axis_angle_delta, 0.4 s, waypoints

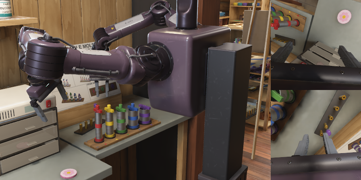R 565 -101 163, -1 -1 -100, 77 63 -1, 34. L 424 289 239, 2 -41 -91, -13 90 -41, 110. Base. Camera -532 1008 654, 60 -75 -29, -78 -63 -1

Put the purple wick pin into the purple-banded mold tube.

right position: 4.2 1.5 -2.0; rotation: 0.46 -0.88 -0.08 0.6
left position: 0.0 -0.1 0.0
base: 0.0 0.0 0.0
